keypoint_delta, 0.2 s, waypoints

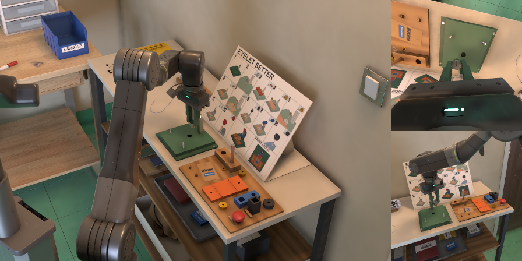R -5 1036 1464, 1 100 -1, -69 1 72, 23. Base. Camera 1136, 0 59 81, 100 0 0

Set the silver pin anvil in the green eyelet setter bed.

R487528516493501508506500494 B500500500
